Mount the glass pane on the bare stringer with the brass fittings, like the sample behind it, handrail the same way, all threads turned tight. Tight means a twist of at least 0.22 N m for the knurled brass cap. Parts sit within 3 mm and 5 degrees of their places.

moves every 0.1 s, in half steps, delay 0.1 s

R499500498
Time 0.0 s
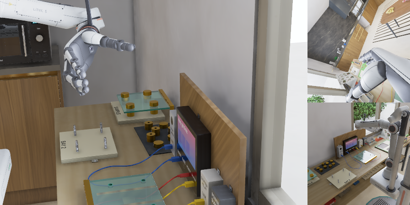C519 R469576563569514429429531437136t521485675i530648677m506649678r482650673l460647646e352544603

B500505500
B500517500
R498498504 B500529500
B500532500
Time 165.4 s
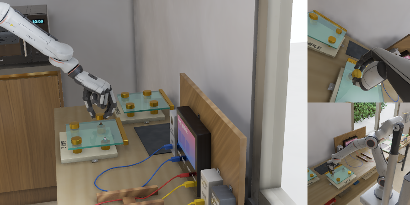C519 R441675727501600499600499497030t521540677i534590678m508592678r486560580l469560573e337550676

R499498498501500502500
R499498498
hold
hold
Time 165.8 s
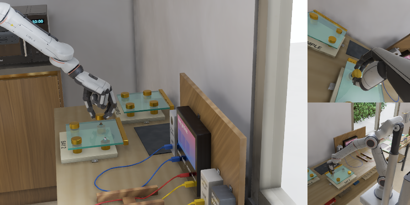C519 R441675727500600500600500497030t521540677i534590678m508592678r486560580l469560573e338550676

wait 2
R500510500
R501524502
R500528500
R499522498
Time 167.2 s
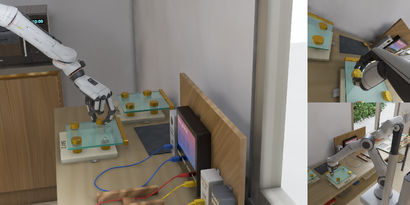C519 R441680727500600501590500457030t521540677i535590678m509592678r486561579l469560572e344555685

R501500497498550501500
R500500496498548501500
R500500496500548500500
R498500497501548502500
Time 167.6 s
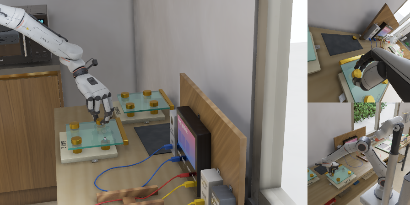C519 R441681727501600500568500427029t520540677i535590678m509592678r486561579l469560572e349561691

R498500497499542503500
R498500497499536503500
R498500497500526500500
R498498497500514500500t504534489i496483495m499485494
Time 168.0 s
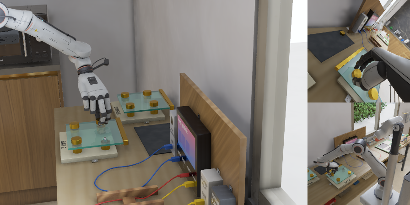C519 R441681727500600500543500410029t521540677i535590678m509592678r486561579l469560572e354566695

R498496497
R500492496
R498488497501500502500
R498486497
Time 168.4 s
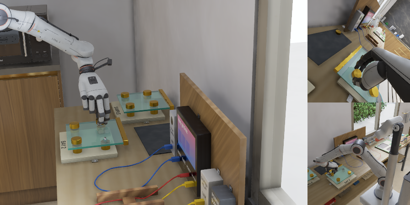C519 R441680727500600500540500408030t521540677i534591678m508591678r486561579l469560572e355566696

hold
hold
R498492497t501518495i498490497m500492497
R498496497t499500500i500499500m500499500
R498496497t500499500i500501500m500501500
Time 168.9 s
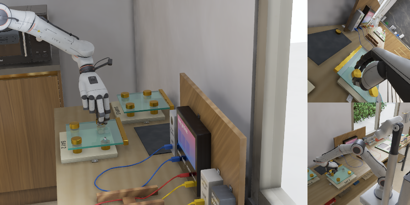C519 R441680727500600500539501408031t522539677i534591678m508592678r486561579l469560572e355566695

R500496496500502500500t500499500i500502500m500502500
R500498493500508500500t500499500i500502500m500502500
R501498490500516500500t500499500i500503500m500503500
R502498485499524498500t500494499i500509500m500508500r500500504l501497503
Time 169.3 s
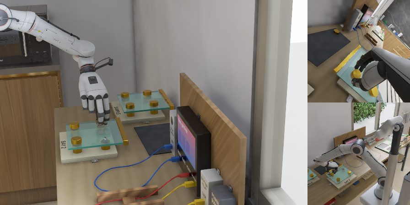C519 R441680726500600500533500406039t522534678i534594679m508594678r486561579l469560572e356567696

R506498480499526498500t500491499i500512500m500511500r500498505l500498504
R526500477500516500500t500493499r500497510l501497508
R542498474t501497499r500499505l500500505
R534498460t501502499r500499503l501500503
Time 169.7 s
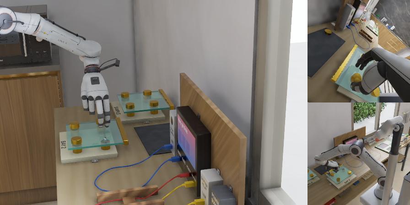C519 R446680722500600500521500402065t521519677i534606679m509605678r486558588l469556580e360571696

R517498447t501507499i499500499r500500503l501500502
R489498448t498511499l501500502
R464498457t494513499l500500502
R445500480t489510499r500500503l500500502
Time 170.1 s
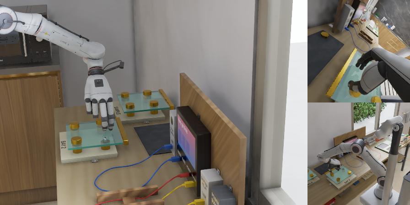C519 R447680713501600500520500402054t533530675i533605678m509605678r486558591l469557582e359567691

R440500506t486502500
R456502535t488494501
R481502549t492489502r500499501l501499501
R510502550t497488502
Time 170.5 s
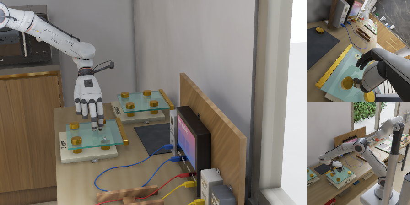C519 R438680718501600500521500402049t514536675i533605678m509605678r486558593l469556584e355565693

R533500538t502489502
R547498515t506492502
R550498490502500499500t509498501
R537498465t510503501
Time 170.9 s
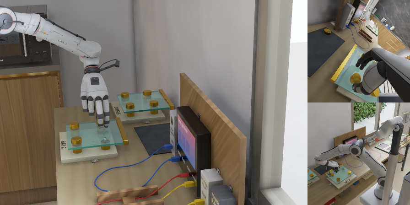C519 R446681722500600500521500402067t515517677i533605678m508605678r486557594l470555584e360571696

R519498448t508509500
R489498445t504513499
R465498456t497516499
R446500482t492511499
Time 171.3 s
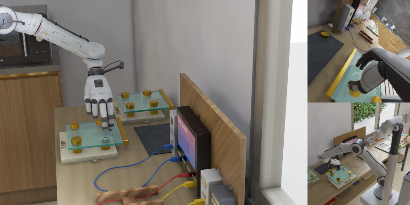C519 R446680712501600501520500402055t534529676i533605678m508605678r486557594l470555584e359567691

R441500508
R457500534t488495500
R480502550t490488501
R509502553t494485502
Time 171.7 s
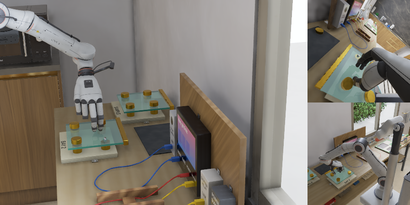C519 R438681717501600500521500402044t516540674i533605678m508605678r486557594l470555584e355565693

R533500541t501484502
R550498516t507489502
R552498489t509496501
R537498465t508502501
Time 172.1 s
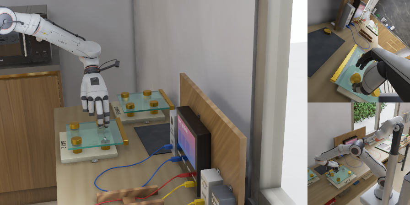C519 R446681722500600500521500402067t517517677i533605678m508605678r486557594l470555584e360571696

R518498449t507508500
R488498446t503512499
R465500456t497515499
R447500479t492512499
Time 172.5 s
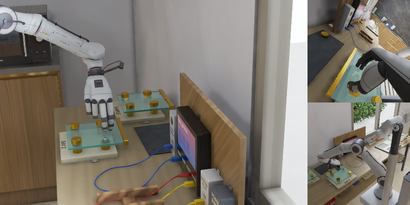C519 R447681713501600501520501402057t535527676i533605678m508605678r486557594l470555584e359567691

R440502506t490504500
R456502535t487496501
R480502550t489489501
R509502553t493484502
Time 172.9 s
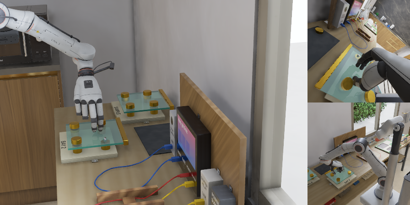C519 R437681717501600500520500402044t516540674i533605678m508605678r486557594l470555584e355565693

R534500543t500483502
R548498517t506488502
R552500489t509495501
R542500462t508501501
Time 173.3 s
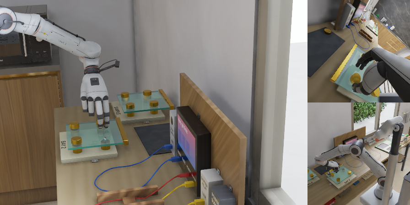C519 R446681722500600500521500402067t516517677i533605678m508605678r486557594l470555584e360571696

R526498444t506507500
R494498433t503512500
R468498433t498514499
R468498456t493511499
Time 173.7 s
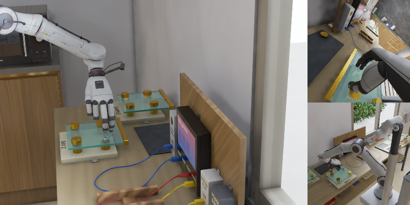C519 R447681710500600501520501402060t528524677i533605678m508605678r486557594l470555584e359567690

Rt493507499
Rt497501500
Rt499498500
R491498501
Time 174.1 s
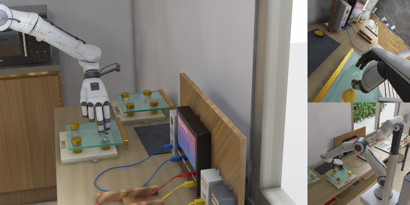C519 R445681708500600500521500402055t521529676i533605678m508605678r486557594l470555584e358565689

R461498510
R437498523
R451496547
R491498565
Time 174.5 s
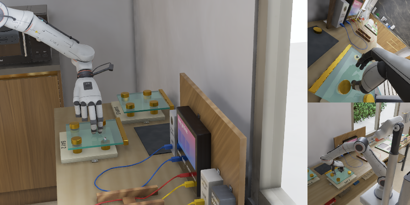C519 R436681714501600500521500402056t521528676i533606678m508605678r486557594l470555584e353563691

R524500558
R544500536
R553498509
R553498486t506504500
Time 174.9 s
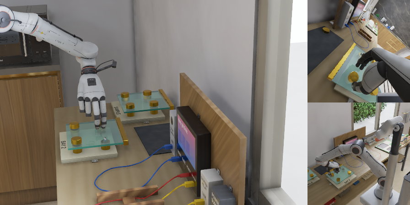C519 R443681723500600500522500402063t517521677i533605678m508605678r486557594l470555584e359570696

R544498461t507508500
R528498443t505512500
R494498430t500514499
R463498433t497511499
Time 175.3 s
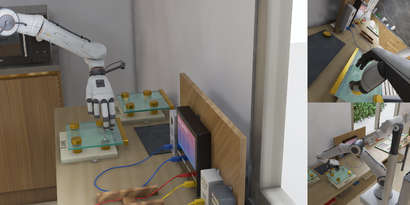C519 R449681713500600500521500402055t527529677i533605678m508605678r486557594l470555584e361569692

R436498469t496505499
R428498509t497498500
R451498547t497495500
R490498563
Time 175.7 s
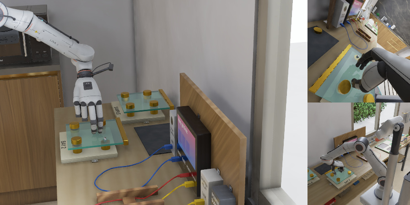C519 R436681714501600501521500402053t522531676i533606678m508605678r486557594l470555584e353563691

R523500556t499497500
R544498536t502497501
R554498511
R554498488502498499500t507503500
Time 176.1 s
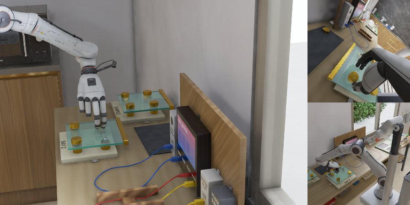C519 R443681723500600500522500402063t517521677i533606678m508605678r486557594l470555584e359570696

R549498477502486499500t507507500
R536498475502468499500t505511499
R497498499502440499500t501510499
R460498527499414498500t499507499
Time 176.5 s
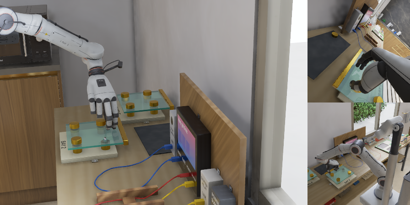C519 R450681721500600501545501411055t530529676i533606678m508605678r486557594l470555584e358567693

R447498533499402498500t493503500
R451500523500398500500t489496501
R469500507502426499500t487498500
R489498502502468499500t492498500
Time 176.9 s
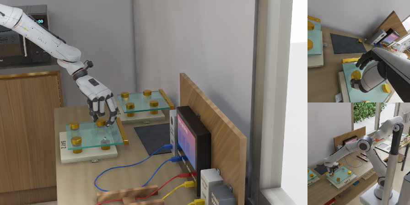C519 R441681727500600500590500457053t524531676i533606678m508605678r486557594l470555584e344555684

Rt496497500
Rt499498500
R498498497
Rt501499500
hold
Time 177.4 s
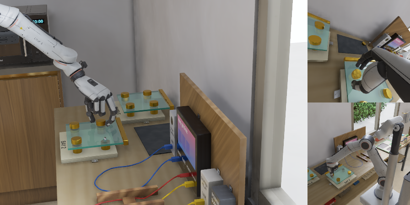C519 R441681727500600500592500460056t521528676i533606678m508605678r486557594l470555584e344555684

R500498496
hold
hold
R499498498500460500500t500501500m500498499
R499498498500422500500t500505500i500496500m500494499
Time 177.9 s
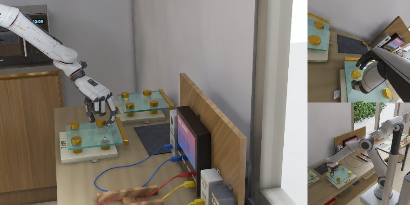C519 R441682727500600500593500463056t521528676i533606678m508605678r486557594l470555584e343554682

R497496495502436499500
R496496498502470499500t500504500m500495500
Rt500504500i500496500m500496500
R499498498m500496500
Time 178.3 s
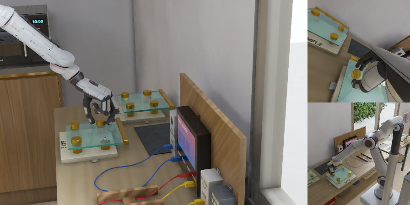C519 R441681727501600500600499501046t521533676i533602678m508599678r486557594l470555584e341552677

Rt500504500i500496500m501496500
Rt500504500i500496500m501496500
Rt500504500m500496500
Rt500504500i500496500m500496500
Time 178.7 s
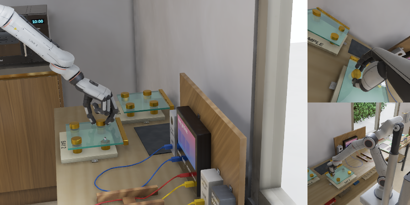C519 R441682727501600500600499500037t521537677i533596678m509594678r486557594l470555584e341552677

R499498498500506500500t500499500i500496500m500496500
R499498498500512500500m500501500
R499498498500522500500t500503499i500501500m500499499
R498498497500534500500t501517496i499495498m499493497r500501498l500500498
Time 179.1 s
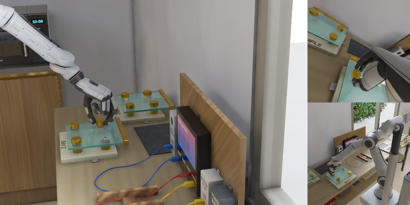C519 R441681727501600500600499494036t521536677i533593678m509593678r486557594l470555584e341552679

R498498497500546500500t503529492i499489497m499487495r500500496l501500496
R499498498500554500500t504534489i498485496m499484494r500500496
R502498499500560500500r500500496l501501496
R502498499500562500500r499500496l501501496
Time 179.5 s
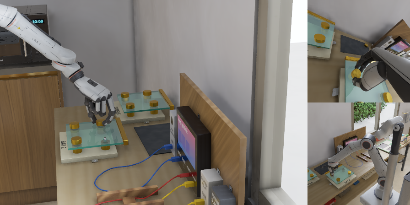C519 R441682727500600501591500459030t521540676i533592677m508590677r486557590l470556581e344555685

R502496499500564500500r499500496
R501496497498564501500m500486495r500501496l500501497
R501498497498562501500r500501496l500501497
R501496497500558500500
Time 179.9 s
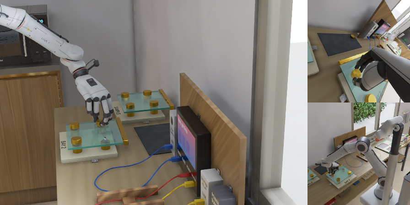C519 R441682727501600500562500421030t520540676i533592677m509590677r486557585l470557576e351562693

R501496497500550500500r499501497l500501497
R501498497498540501500
R501498497501528502500r500502498l500501498
R502496496501518502500
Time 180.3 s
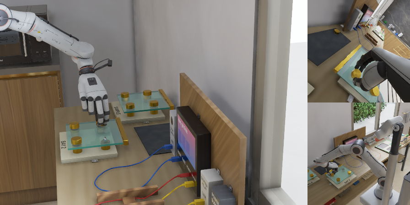C519 R441682727501600500531500405030t519540676i533592677m509591678r486558581l469558573e356568697

hold
Rt506533490r499502499l500501500
hold
hold
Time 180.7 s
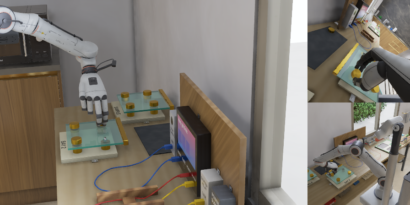C519 R441682727500600500526500403030t520540676i533592677m509591678r486560580l469559572e357569698

R502498496500506500500
R502498496500512500500
R502498496502520499500
R501498494502526499500
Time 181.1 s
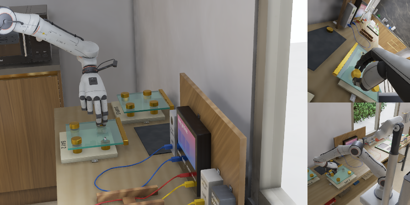C519 R441682727500600500520500402030t520540676i533592677m509591678r485561580l469560572e359571698

R502496496500526500500
R502498496500524500500
R501498494500518500500
R501496494500510500500
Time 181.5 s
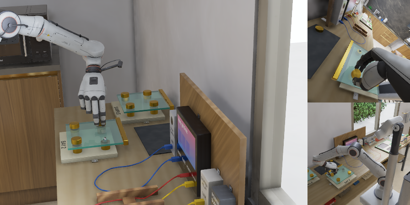C519 R441682727500600500501500400030t520540676i533592677m509591678r485561580l469560572e362575700

hold
R501498494500502500500
hold
hold
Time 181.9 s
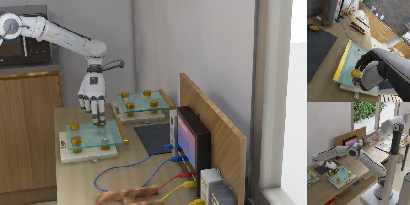C519 R441682727500600500498500400030t520540676i533592677m509590678r485561580l469560572e363576700

R501498494499506498500
R501498494499514498500
R501496494500524500500
R501496494502532499500
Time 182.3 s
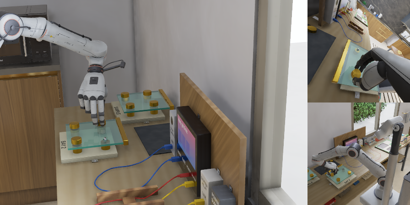C519 R441682727500600500491500400030t520540676i533592677m509590678r485561580l469560572e365578701

R501498494502534499500
R501498494500530500500t506533489i498486496
R501498494500522500500
R501496494500514500500
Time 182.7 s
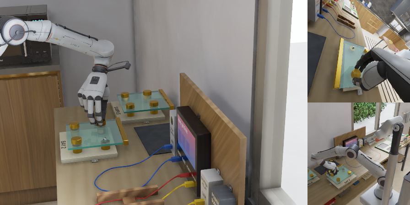C519 R441682727500600500468500405030t520540676i533592677m509590678r485561580l469560572e369582701

hold
hold
hold
R501498494t503517496i499493498m500493497
R501500494t499500500i500499500m500499500
